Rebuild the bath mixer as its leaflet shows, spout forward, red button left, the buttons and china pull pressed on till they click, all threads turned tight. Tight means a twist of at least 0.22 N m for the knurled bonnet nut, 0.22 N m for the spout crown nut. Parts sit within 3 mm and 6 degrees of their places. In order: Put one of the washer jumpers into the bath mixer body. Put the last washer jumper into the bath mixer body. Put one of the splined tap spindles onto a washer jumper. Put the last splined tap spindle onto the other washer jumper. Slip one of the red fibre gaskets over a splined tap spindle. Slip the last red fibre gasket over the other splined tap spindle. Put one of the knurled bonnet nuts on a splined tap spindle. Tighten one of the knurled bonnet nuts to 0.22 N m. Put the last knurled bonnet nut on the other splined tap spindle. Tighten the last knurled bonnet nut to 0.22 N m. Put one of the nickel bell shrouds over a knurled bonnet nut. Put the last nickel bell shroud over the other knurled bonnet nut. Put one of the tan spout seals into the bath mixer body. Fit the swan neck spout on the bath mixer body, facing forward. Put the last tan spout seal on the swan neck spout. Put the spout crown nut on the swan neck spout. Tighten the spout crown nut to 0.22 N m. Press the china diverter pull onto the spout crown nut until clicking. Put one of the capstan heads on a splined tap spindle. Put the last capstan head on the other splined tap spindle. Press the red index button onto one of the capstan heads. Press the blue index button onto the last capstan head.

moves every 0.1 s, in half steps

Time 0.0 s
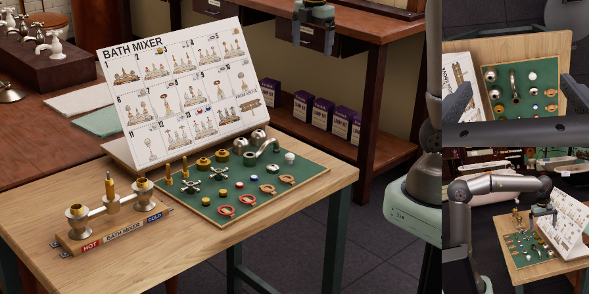C528 R559642654500600500563500423110e620577587

hold
hold
R500502500e500494500
Re498486501
Re498480501
Re498478501
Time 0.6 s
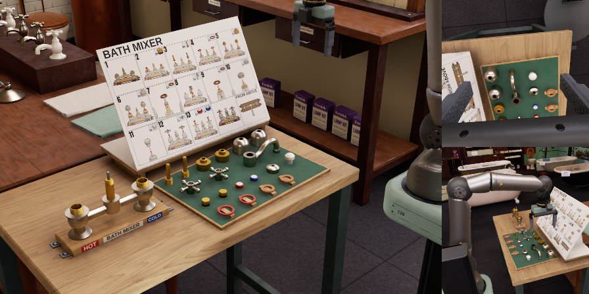C528 R559642654500600500563500423110e620575587

Re499472503
Re497468503
Re495464504
Re495462504
Re493460505
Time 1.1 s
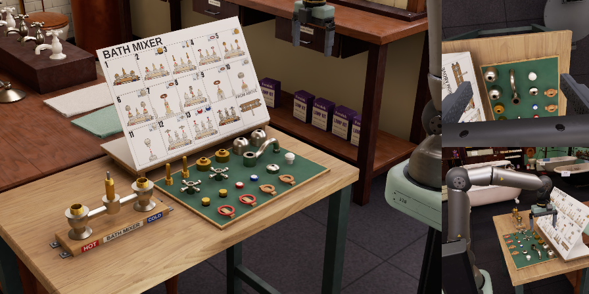C528 R559642654500600500563500423110e619566588

Re493460505
Re491462505
Re491462505
Re491464505
Re491466505
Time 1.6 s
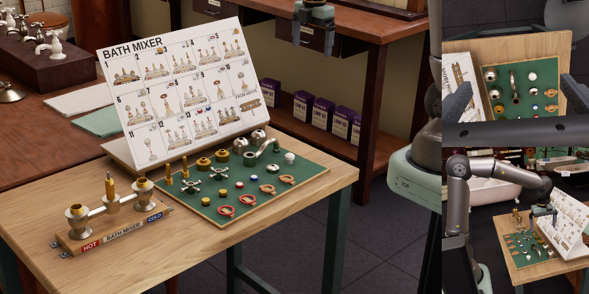C528 R559642654500600500563500423110e616555590

Re491470505
Re493474505
R500498500e495478504
Re495484504
hold
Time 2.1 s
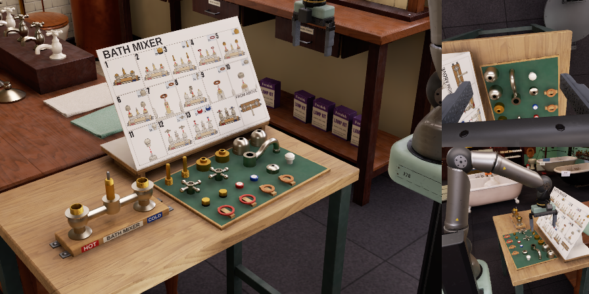C528 R559642654500600500563500423110e614548591

hold
hold
hold
hold
B502500500
B512500500
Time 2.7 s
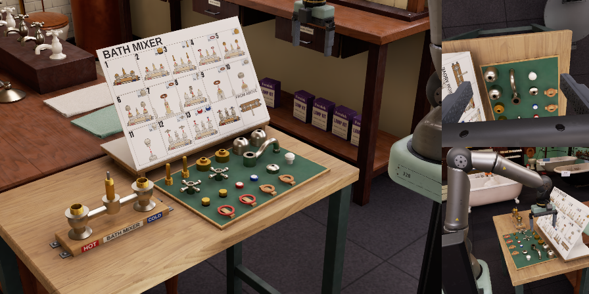C528 R559642654500600500563500423110e614548591

B527500500
B541500500
B548500500
B547500500
B539500500
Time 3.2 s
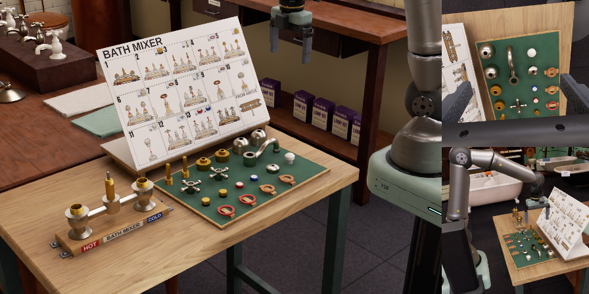C528 R541642639500600500563500423110e598548578

B524500500
hold
hold
hold
hold
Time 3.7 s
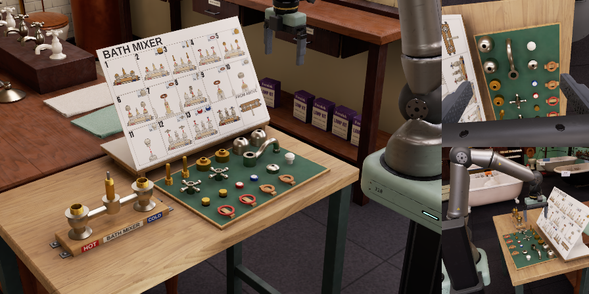C528 R538642636500600500563500423110e593548574

hold
R499502498500500500460
R489512487498502501460
R478524472497506503460
R464540456498510505467
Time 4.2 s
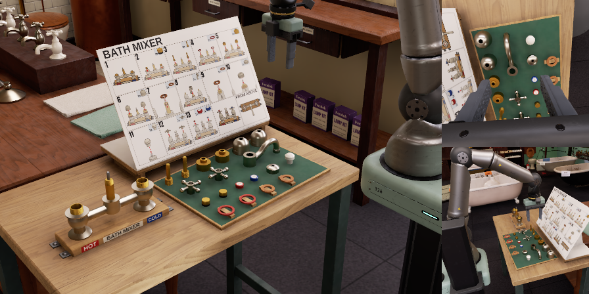C528 R535646632498600499561500421046e592548574

R453552441496514506500
R447558435494514507500
R447560435495514508500
R446560433495516508500
R448560432495516508500
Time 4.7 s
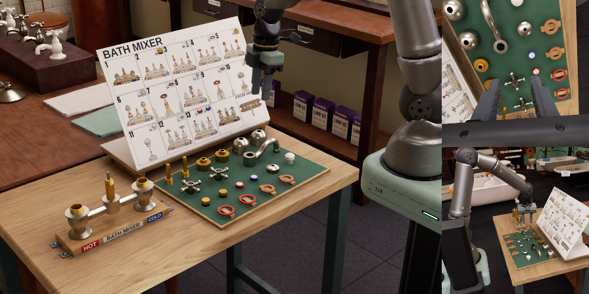C528 R519663614491599495548500413037e584550574

R447560435497514508500
R447558435497514508500
R444558434497514510500
R447560435497514510500
R447560435495516510500
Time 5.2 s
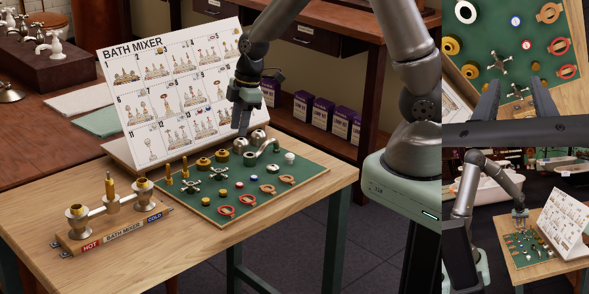C528 R504680596482598493536500407037e572555574

R447560435495516510500
R447558435497514510500
R447558435497514510500
R445558436497514510500
R448558437497514510500
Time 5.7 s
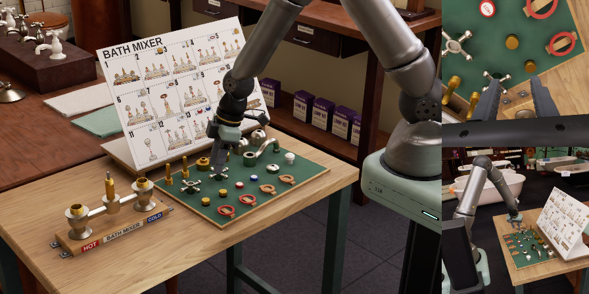C528 R489696578473596494522500402037e556564572

R456554448498512507500
R468548461500510504500
R481536479500506504500
R495524493
R501514502
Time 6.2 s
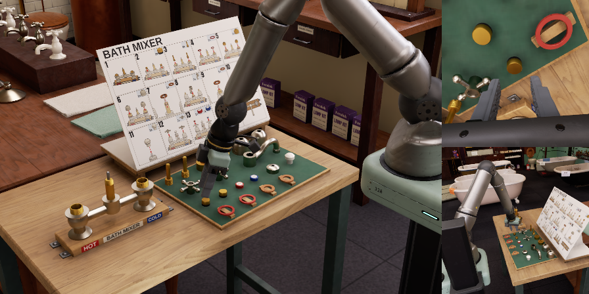C528 R483707571469595495516500401037e545572570

R500508500
R500504500
hold
hold
R501512502
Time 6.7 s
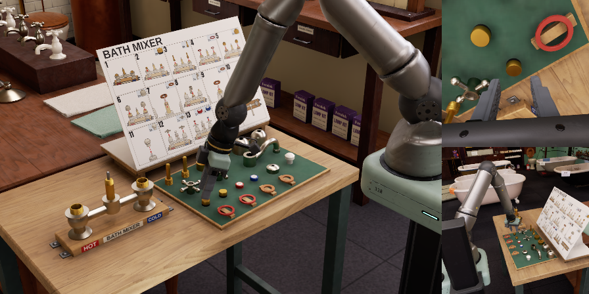C528 R483708571469595495516500401037e545573570

R501524504
R499526503
R499522498
R500512500
hold
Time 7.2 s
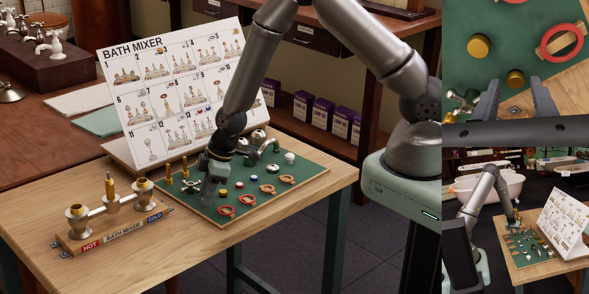C528 R483713571469595495516500401037e541577573

hold
R500500500500500500463
hold
hold
hold
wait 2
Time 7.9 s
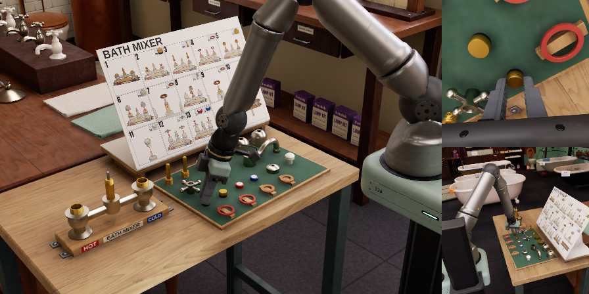C528 R483713571469595495516500401020e541576573

R497480497
R489460494
R464446484
R438440473
R424440465
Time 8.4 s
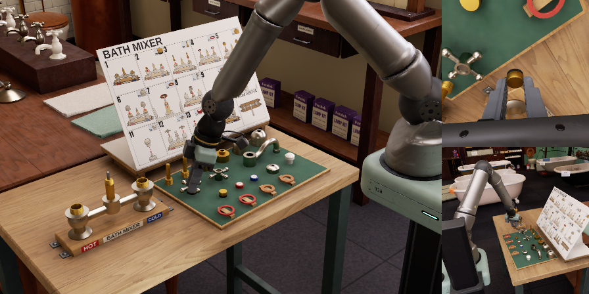C528 R473700567469595495516500401020e544572563

R421442462
R419444463
R418444461
R418444461
R419446463
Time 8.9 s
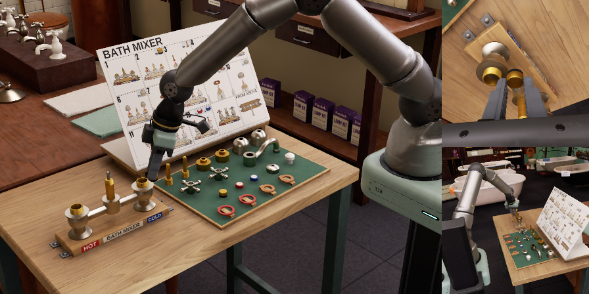C528 R450684556470595495516500401020e542575549

R419446463
R416448462
R416462462
R414484460
R411510459
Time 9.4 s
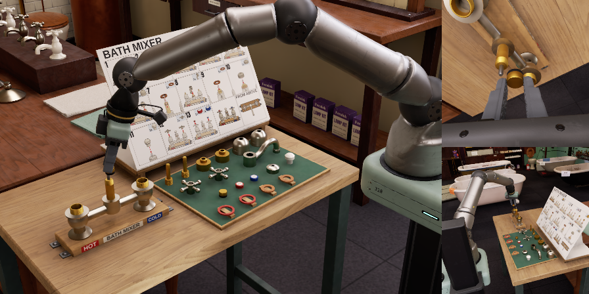C528 R427675545470595495516500401020e532588544

R411532459
R424540465
R442538473
R469532486
R489526498
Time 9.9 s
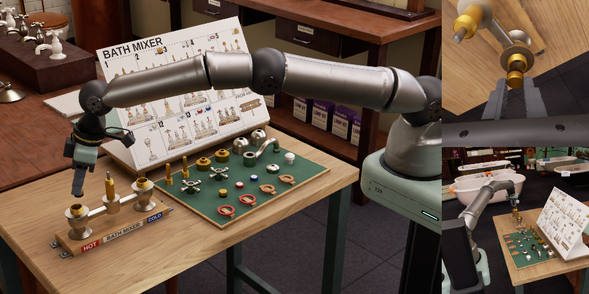C528 R412685538470595495516500401020e519616544

R498514501
R500508500
R500504500
hold
R500500500
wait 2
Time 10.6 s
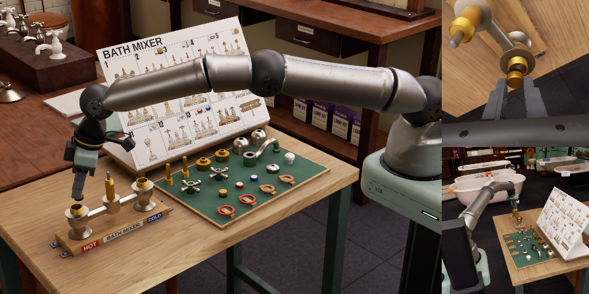C528 R412687539469595495516500401020e519617544

R497502497
R492504495
R492506495
R494508496
R497508497
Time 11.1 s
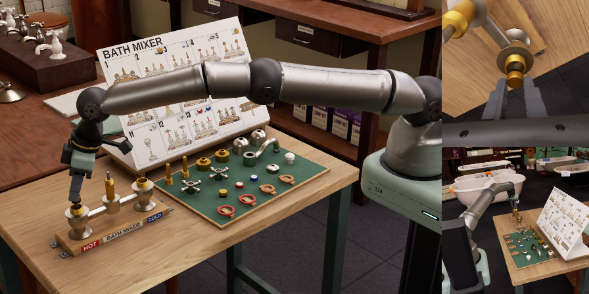C528 R410688537469595495516500401020e518622545

R497512499
R497510499
R499510498
R499512498
R500512500
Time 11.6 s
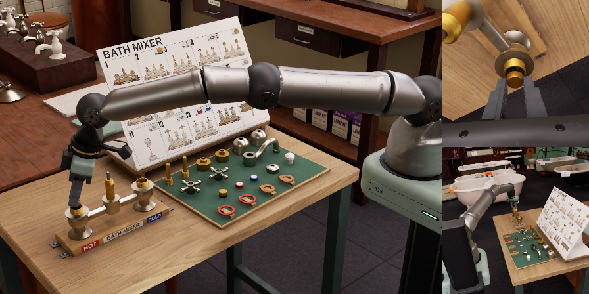C528 R410691537469595495516500401020e517624545

R500512500
R502510499
R500506500
hold
R500500500
hold
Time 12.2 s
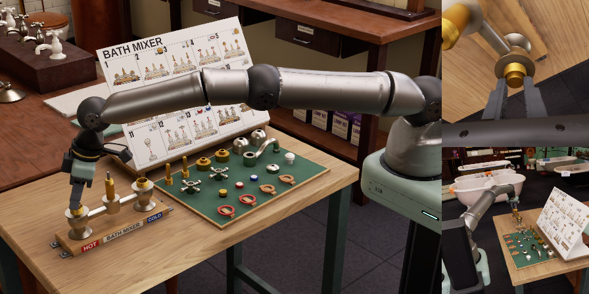C528 R410693537469595495516500401020e517625545

R500500500500498500511
R500500500
hold
hold
R500498500
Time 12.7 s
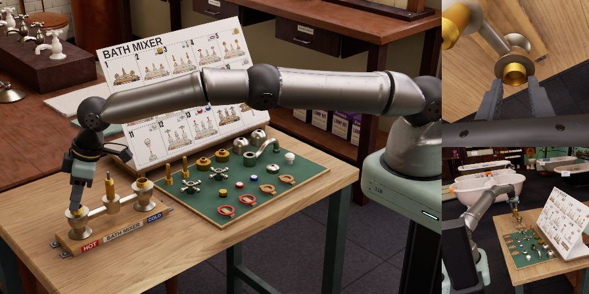C528 R410693537469595495517500401031e517625545

R505482502500502500500
R511462506499502498506
R532444517500502496500
R555438532502504493500
R575440538502504493500
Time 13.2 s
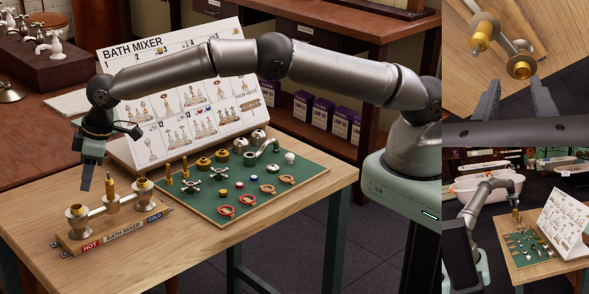C528 R419680542472596496514500401037e522608544

R584456545501504491500
R589486547502504489500
R594514549502506489500e542434499
R592532548502506489500
R592538548502506489500
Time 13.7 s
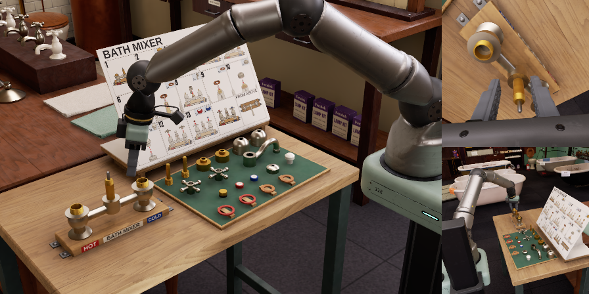C528 R444681555481598498509500400037e535585544

R590540549502506489500
R589538547500504489500
R589538547500504489500
R589540547503506490500
R589540547503506490500
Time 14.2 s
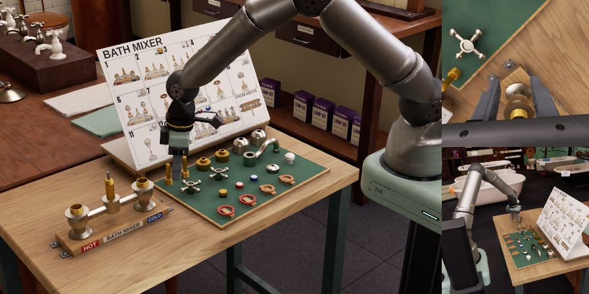C528 R470692568490599500504500400037e541576549

R589538547500506489500
R588538545500506489500
R588540543500504489500
R575538539501504491500
R560536533500504494500
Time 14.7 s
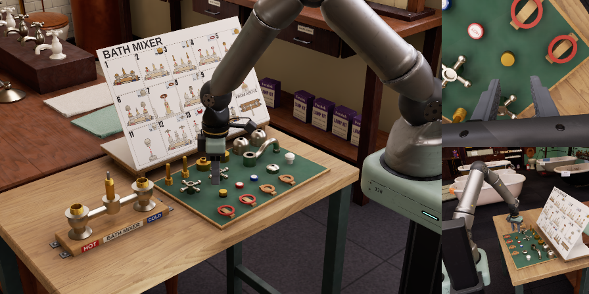C528 R493703579498600500499500400037e544573556

R535532519500502496500
R513526506
R502518499
R500510500
R500506500
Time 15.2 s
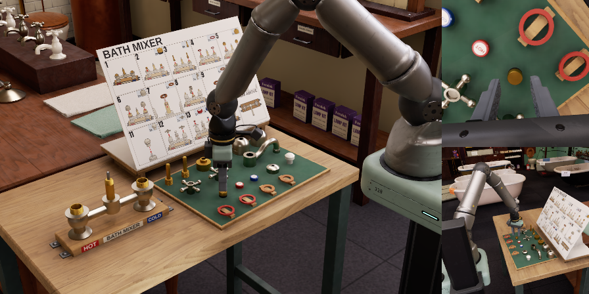C528 R496709581500600500499500400037e541575558

hold
hold
hold
R499510503
R499522503
R500524500
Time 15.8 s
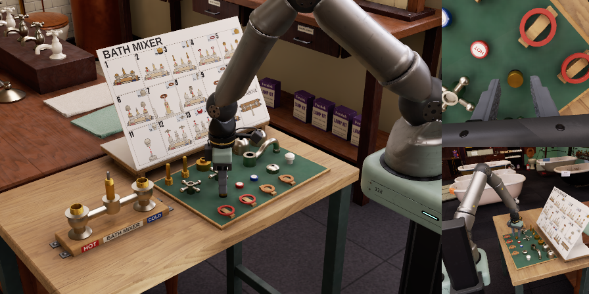C528 R495711581500600500499500400037e540577559

R500520500
hold
hold
R500500500500500500463
hold
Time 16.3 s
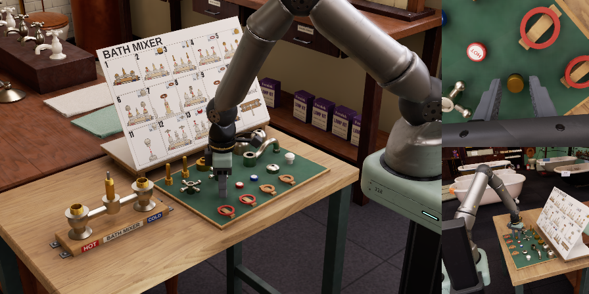C528 R496714581500600500499500400021e538578559

hold
hold
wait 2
R495480498
R485460495
R458448486
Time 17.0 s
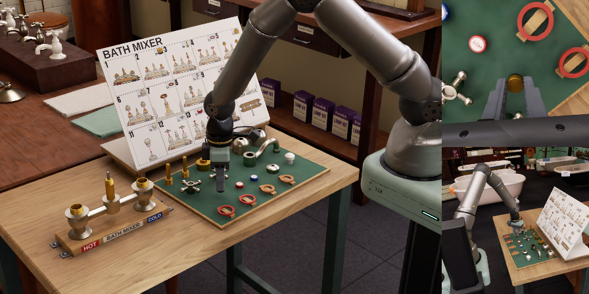C528 R493708580500600500499500400020e540576558

R429448478
R412452472
R409456471
R407458471
R407456470
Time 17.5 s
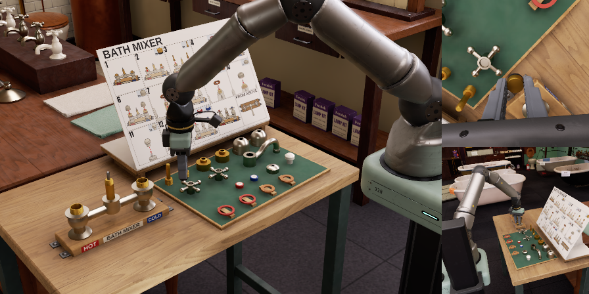C528 R468695573500600500499500400020e537580551

R407456470e472538483
R409458471e469544486
R419468473
R434480478
R461498487
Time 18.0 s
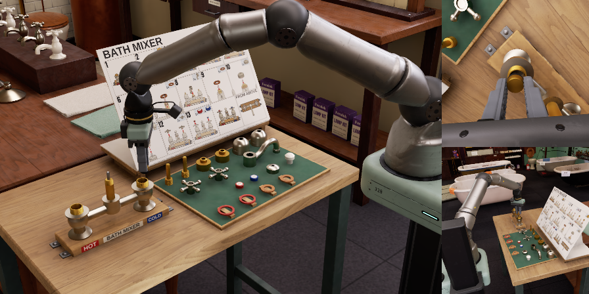C528 R447686566500600500499500400020e529592549

R486514497
R498516501
R500512500
hold
hold
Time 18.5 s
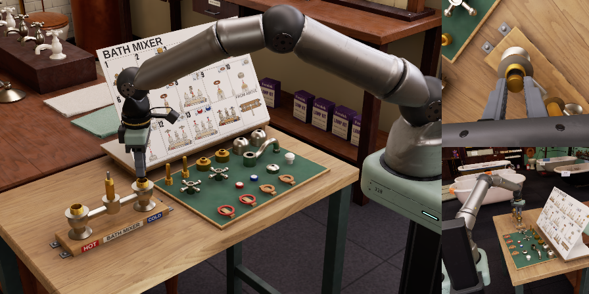C528 R446689566500600500499500400020e527595549

hold
R500502500
R500508500
R498510501
R500510500
R500512500
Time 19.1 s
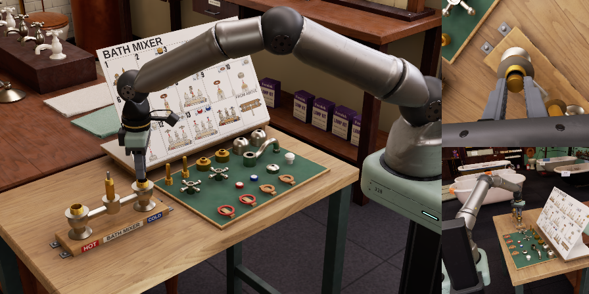C528 R446691566500600500499500400020e527596549

R499512498
R500512500
R500510500
R500508500
hold
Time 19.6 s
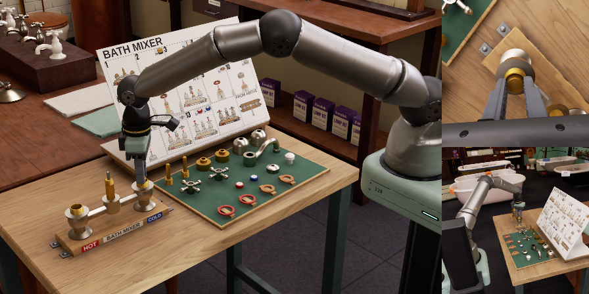C528 R446694566500600500499500400020e526597549

hold
hold
R500500500498500501511
hold
hold
hold
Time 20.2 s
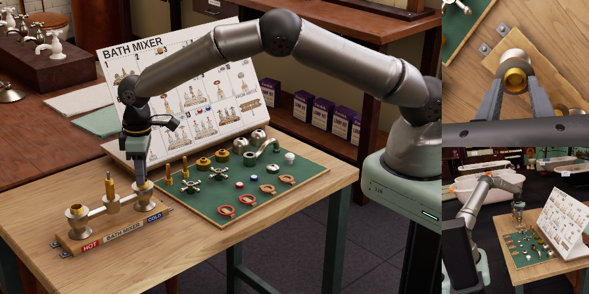C528 R446694566500600499499499400031e526597550

R501492504
R504478509501500502500
R510476526501500508496
R520486552499500515500
R529496575499500520500
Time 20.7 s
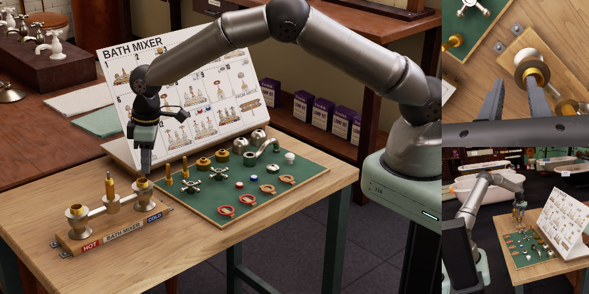C528 R449690574491600500499499400027e530590552

R532502584500500523500
R532504582500500523500
R531506580500500522500
R526510567501500519500
R519516548501500514500
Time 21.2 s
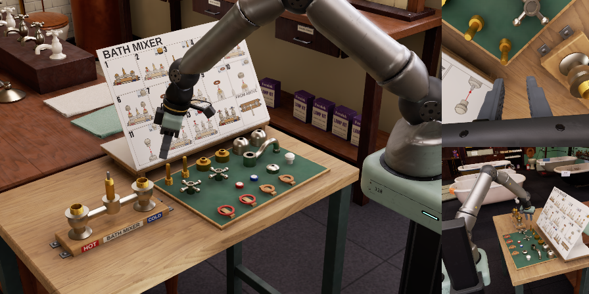C528 R457692595471596500499500400027e538579566

R511520528
R505518513499502503500
R501514502
R500510500
hold
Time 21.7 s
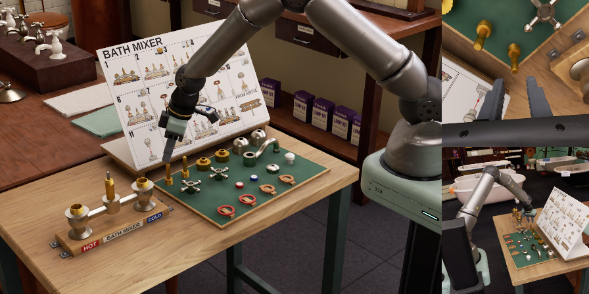C528 R458696598469595500498500400027e538580571

R500502500
hold
hold
hold
R500514500
R500528500
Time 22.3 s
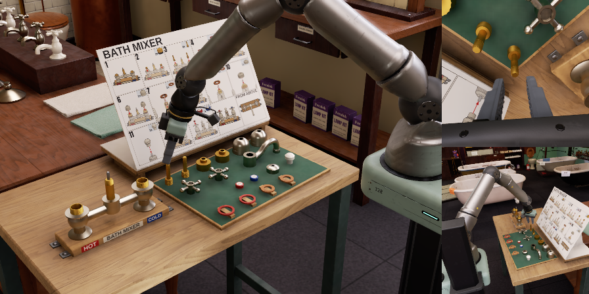C528 R458698597469595500498500400027e537581571

R500534500
R500532500
R500528500
R500524500
R502516499
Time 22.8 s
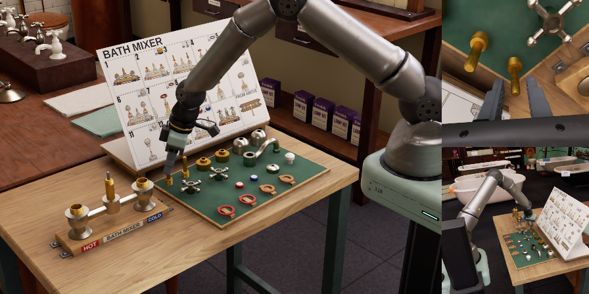C528 R458706597469595500498500400027e534585573

hold
hold
R500500500500498500473
hold
hold
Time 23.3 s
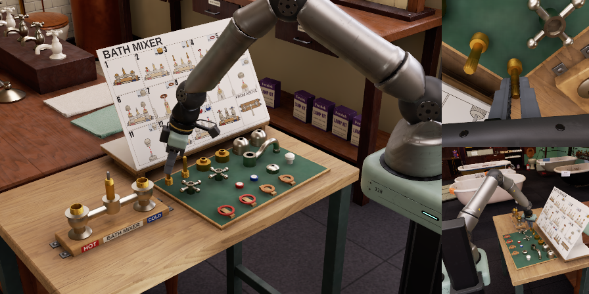C528 R458706597469595500499500400010e534585574

hold
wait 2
R497480497
R491458488
R475442469
R459438449
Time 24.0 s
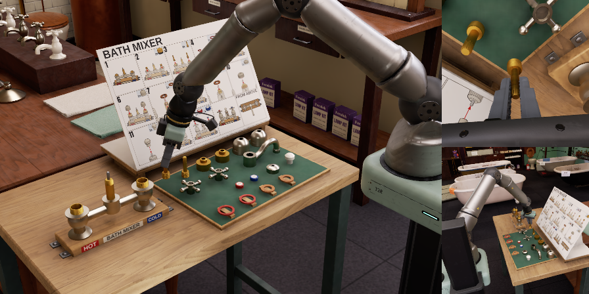C528 R456699594469595500499499400010e536582569

R449438436
R448442432e497500437
R445444431e494506440
R445444429e494510451
R445444431e493514460
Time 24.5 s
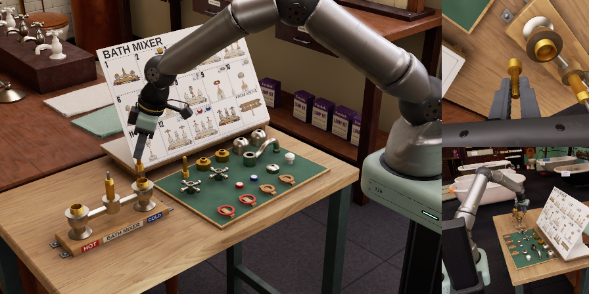C528 R441682576470595500499500400010e535583554

R445444431e491518465
R445444429
R443446430
R441464426
R441488424
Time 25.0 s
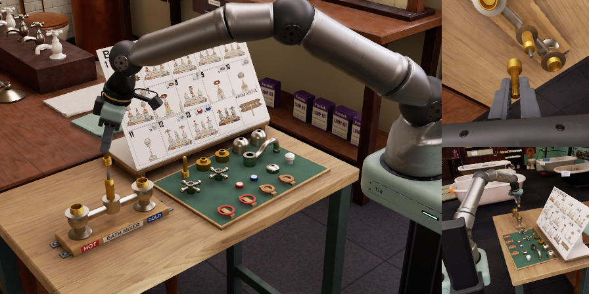C528 R425668556470595500499500400010e530591545

R441518424501500502500
R445538429
R452548442
R463544454
R480534476
